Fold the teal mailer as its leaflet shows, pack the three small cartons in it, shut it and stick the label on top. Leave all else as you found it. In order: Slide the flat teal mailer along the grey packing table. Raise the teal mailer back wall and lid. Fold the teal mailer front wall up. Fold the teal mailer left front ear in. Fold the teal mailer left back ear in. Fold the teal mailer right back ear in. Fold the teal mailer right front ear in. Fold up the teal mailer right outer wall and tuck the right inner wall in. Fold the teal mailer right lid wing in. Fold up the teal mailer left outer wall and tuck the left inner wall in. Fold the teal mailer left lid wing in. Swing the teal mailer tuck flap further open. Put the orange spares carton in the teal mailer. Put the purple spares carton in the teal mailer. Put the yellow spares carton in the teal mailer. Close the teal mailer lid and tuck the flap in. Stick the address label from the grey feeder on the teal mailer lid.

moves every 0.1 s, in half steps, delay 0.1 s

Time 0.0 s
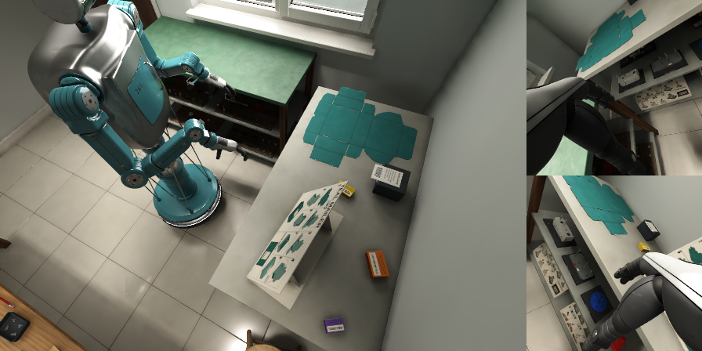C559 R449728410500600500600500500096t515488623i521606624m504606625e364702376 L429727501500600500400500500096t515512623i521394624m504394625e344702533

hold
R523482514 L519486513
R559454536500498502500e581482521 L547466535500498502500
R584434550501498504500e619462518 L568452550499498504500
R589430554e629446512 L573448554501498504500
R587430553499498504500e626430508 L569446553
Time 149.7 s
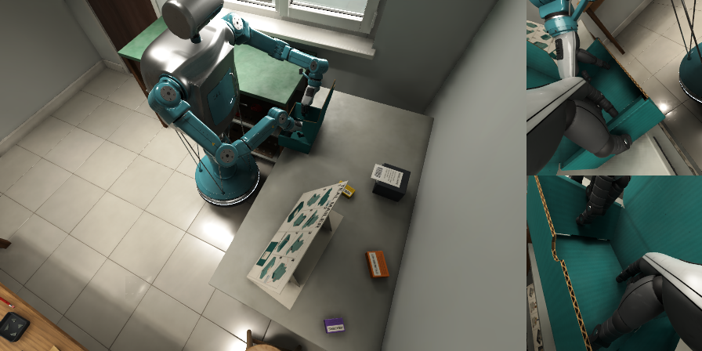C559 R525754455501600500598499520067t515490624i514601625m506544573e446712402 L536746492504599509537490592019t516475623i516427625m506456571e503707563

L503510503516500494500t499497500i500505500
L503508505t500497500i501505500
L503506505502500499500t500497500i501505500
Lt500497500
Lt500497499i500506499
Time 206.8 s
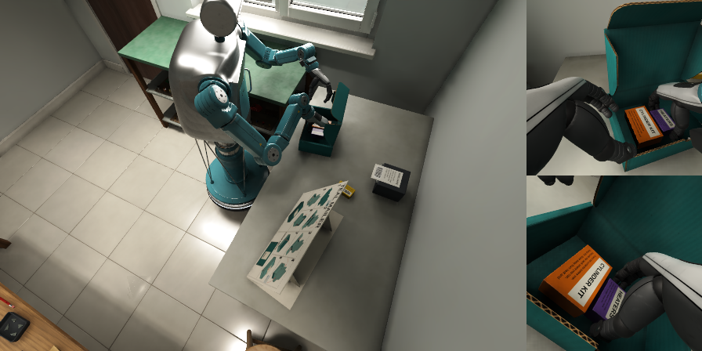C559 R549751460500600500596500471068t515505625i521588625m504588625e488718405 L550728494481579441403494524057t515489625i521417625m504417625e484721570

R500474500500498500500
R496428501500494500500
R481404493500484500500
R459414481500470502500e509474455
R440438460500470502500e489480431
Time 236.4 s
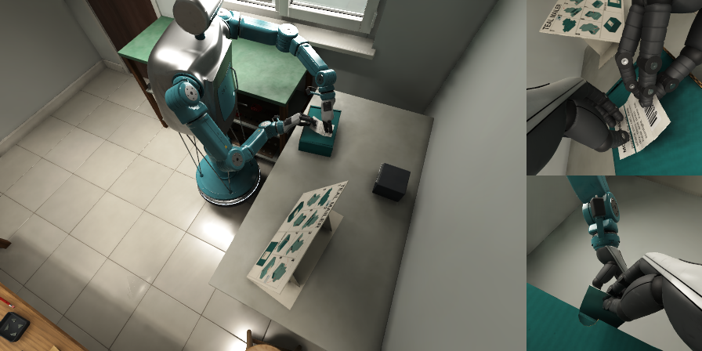C559 R541732459594533503533407485000t515543623i521551626m503552625e450721401 L559735454525597495506504600016t515469624i521438625m504437625e512676538

Li500498501
R500500500501500502500t502518492i499481491m501492496
R502500499505500514500t501506498i500494498m501497499
R507498498508500525500t500499500i500501500m500501500 Lt502500500
R509498496509500531500t500499500i501501500m500501500 Li501497501
R509500496509500531500t500498500i500502500m500502500
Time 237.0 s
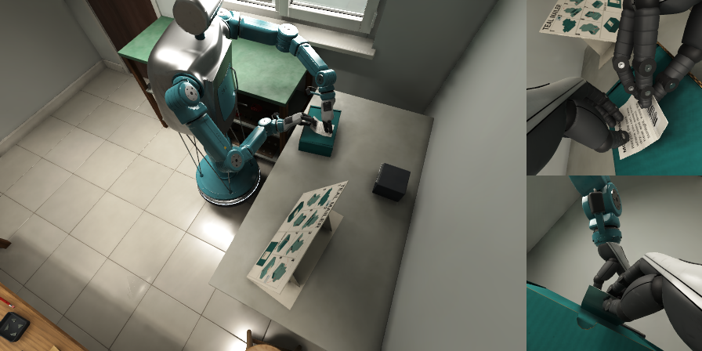C559 R541732459590544505544412481000t515541623i521553626m503553626e449721400 L558735453525597495506504600016t514469624i521439625m504437625e512676538

R509500496510500532500t500498500i500502500m500503500 Li501496501
R507500498509500529500t500494500i500509500m500506499e511488490
R498500500506500518500t500489501i500510500m500508500
R491500502502500507500t500487501i500507499 Lt502500500i500496501
R486500505t500489501
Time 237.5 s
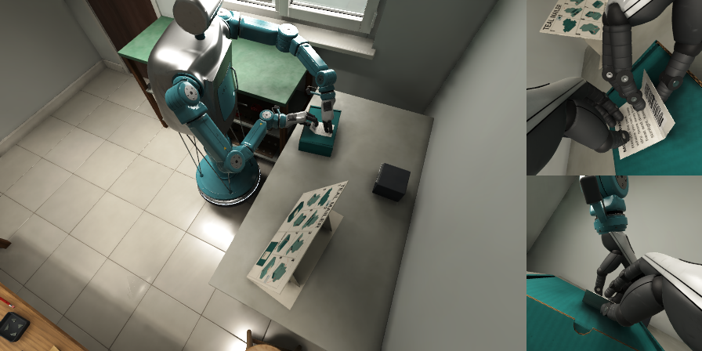C559 R541733459577563509563426475014t515532624i521562626m503560625e451719398 L559735453525597494506504600016t515469624i521438625m504437625e512676538

R484498506t501493500
R480498507m501501500 Li500495501
R479496509t502497500
R479496509 Li500496501
R479496511t503499500 Lt498499500i500501500m500501500
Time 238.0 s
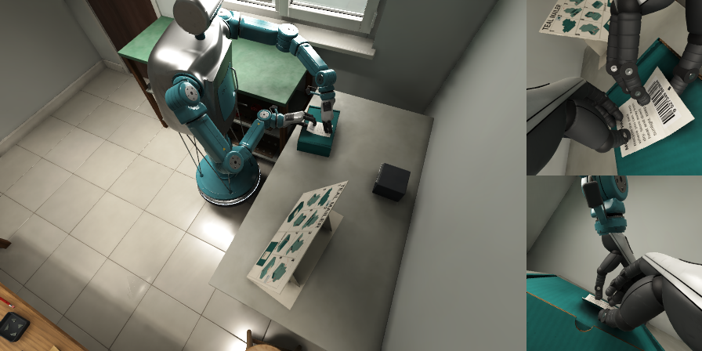C559 R538733459577563508563426475022t514526624i521563625m504563625e449720398 L558735453524597495506504600017t518468624i521436625m504437625e512676538

R482498508 Lt498495499i500504499m500502499
R496500501t500504500 Lt498492498i500507499m500503499
Rt499505500
Rt499505500 Lt500496499i500505499
Lt499507502i500498501m500497501
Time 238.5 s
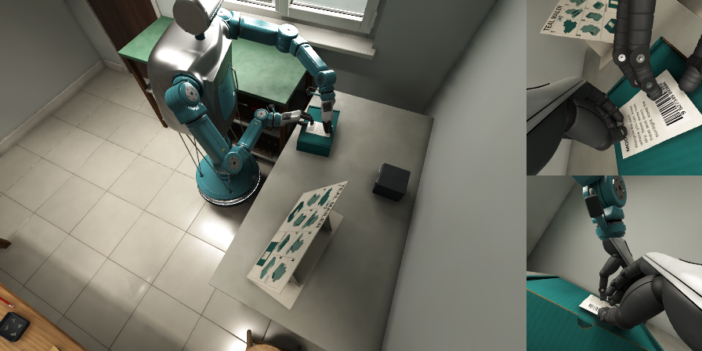C559 R535732460577563509563426475019t515529624i521563625m504563625e448721398 L558735452524597494506505600007t516461622i521439625m504440624e512676537

Li500497501m500497501
R504502501
Lt500504501
Li501498501
Lt500504501
Lt500505501
hold
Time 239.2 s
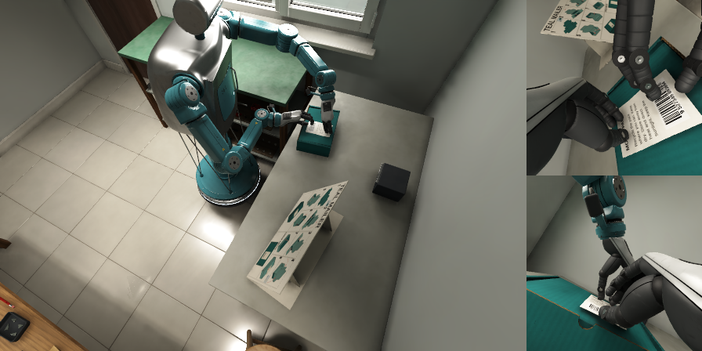C559 R536732461577563509563426475017t515531624i521563625m504563625e448721398 L558735453524597494506505600015t515467624i521438625m504437625e512676538

R496492483t500495500i500504500m500504500 L503518505504502501500i500498501
R481474454498502501500e485482453 L503516503504506501500t500504501i500497501
R473466427496504501500t500496500e474472431 L506516500504506499500t500504501
R475472413494506500500e466468429 L508514500
R478482408493506502500e462466430 L512512501
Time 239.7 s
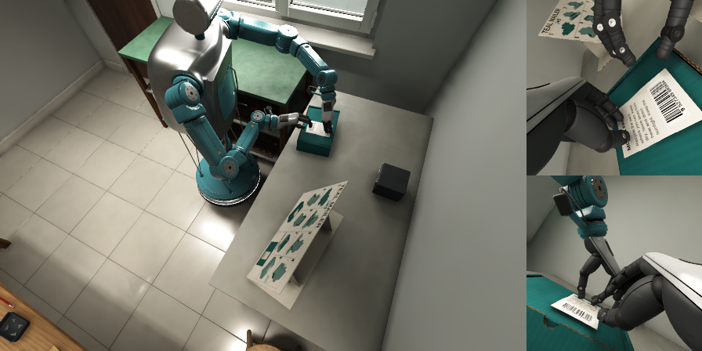C559 R531727449577563506563426476025t515526624i521567625m504567625e445717389 L559735453524597494510504599017t516469624i521438625m504437625e511676536

R480486408493508502500e461462434 L512512501
R480486408491508502500e458458438 L510512501
R480484408491508502500e455452441 L506512501500500500500
R485488428494506500500e466460456 Lt498501500
R494496466
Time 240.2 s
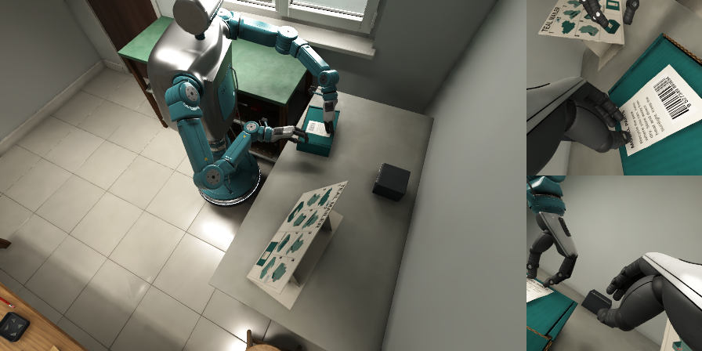C559 R525722425576565496562425477026t515526624i521567625m504567625e434706372 L560735452524597494510504599018t516471625i521438626m504437625e511676534

hold
Lt499500500
hold
L492512506t499499500
L474512512
L457512516t500499500
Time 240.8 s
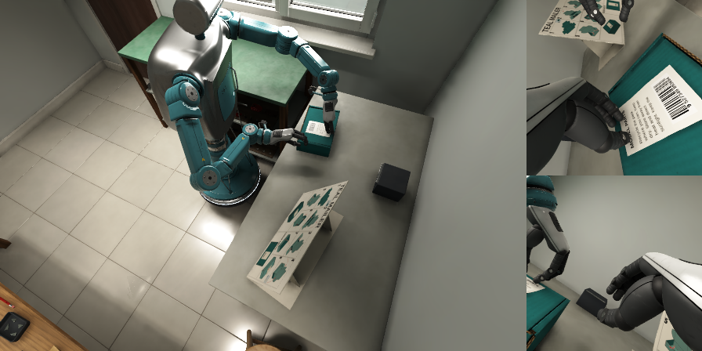C559 R525722422576564496562425477026t515526624i521567625m504567625e432704369 L560735453525597494510504599018t514470625i521437626m504437625e511676535

L450512518i501498500
L448514516t501499500
L448512516e503486536
L448514518503498503500i501499500e502484533
L450512518t502500500i501500500e501490529
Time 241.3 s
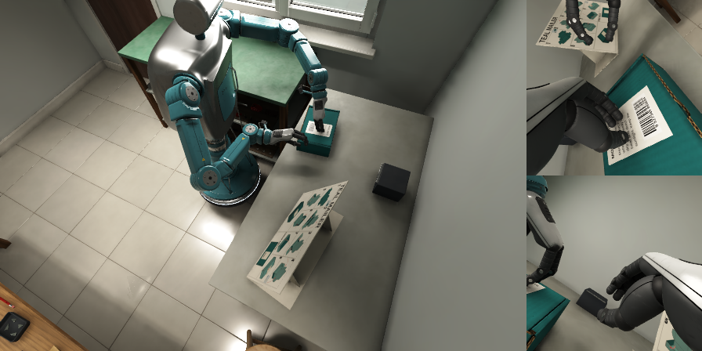C559 R525722422576564496562425477026t515526624i521567625m504567625e432704369 L548735456525597493509504599017t514469624i521436625m504437625e513674547

L448512518e501492529
L448512518e499492527
L459512514t502501500i501500501
Li501500501
L493500504502500500500t502501500i501501501
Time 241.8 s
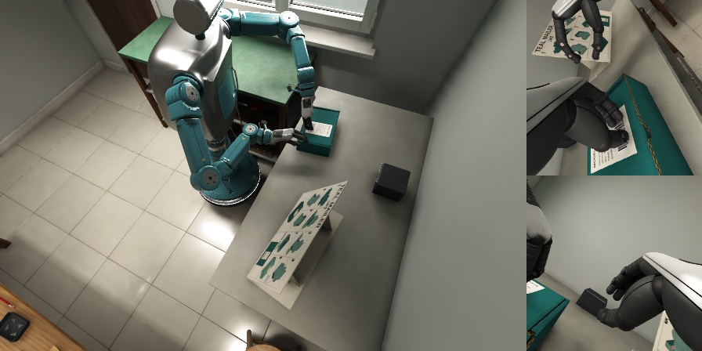C559 R525722422576564496562425477026t515526624i521567625m504567625e432704369 L536736460525597494508504600016t515468624i521436625m504437625e513671554

L495482503t501501500
L506468524499496504500t500506500i500494500m500494500
L524464566495490511500t499511500i499489499m500488500
L535470598490486516500t499511500i499489499m500489500
L539472605490484516500m500493500e474496594
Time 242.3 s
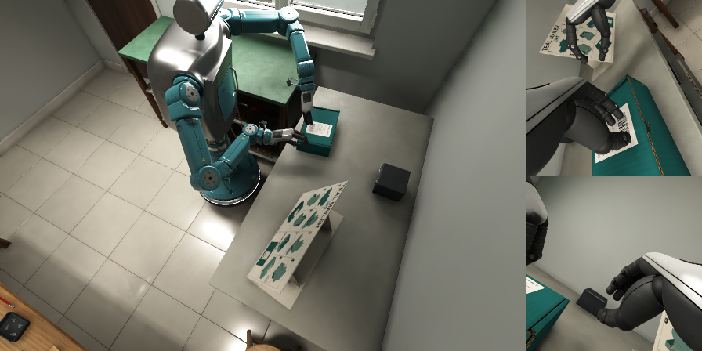C559 R525722422576564496562425477026t515526624i521567625m504567625e432704369 L538731466521597494504505600027t516474624i522432626m504432625e512669561

L539474605490484516500e470496585
R500500498 L539474605490484516500e468498578
L539476607490484516500
L539476605492484516500
L529480582493488513500
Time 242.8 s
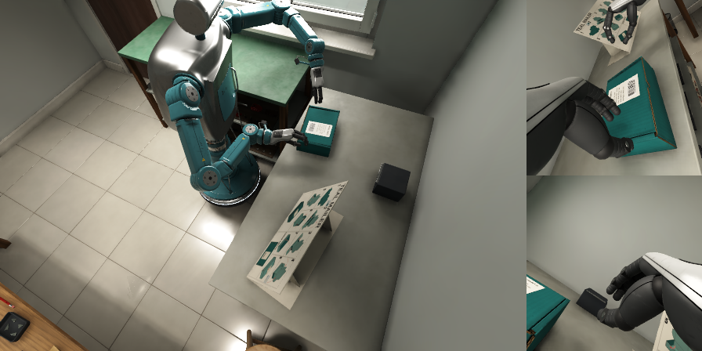C559 R525722422576564496562425477026t515526624i521567625m504567625e432704369 L548723495509599486488515598041t515481624i521425625m504425625e504668584

L513490538496494507500
hold
hold
L500502500
hold
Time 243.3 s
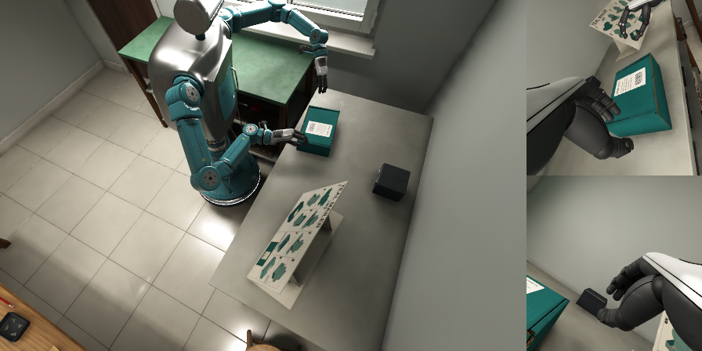C559 R525722422576564496562425477026t515526624i521567625m504567625e432704369 L551720505503598483482518597041t515481624i521425625m504425625e500669589

hold
L502502500
hold
hold
hold
hold
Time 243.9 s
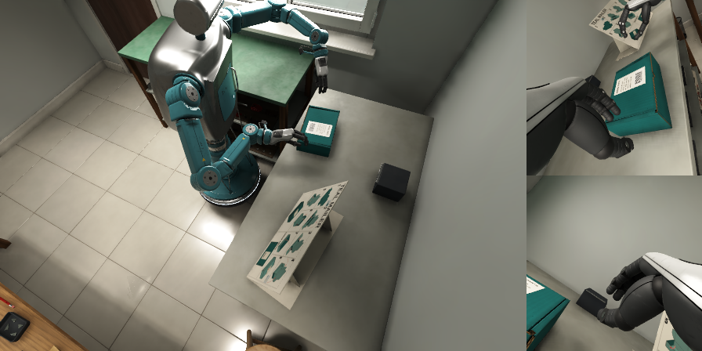C559 R525722422576564496562425477026t515526624i521567625m504567625e432704369 L551721505503598483482517597041t515481624i521425625m504425625e500669589

hold
hold
hold
hold
hold
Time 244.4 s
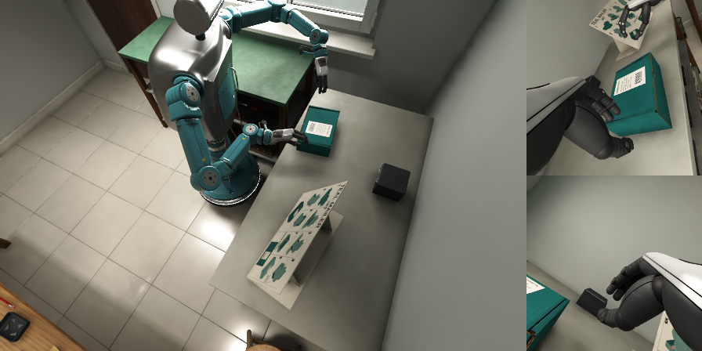C559 R525722422576564496562425477026t515526624i521567625m504567625e432704369 L551721505503598483482517597041t515481624i521425625m504425625e500669589

done
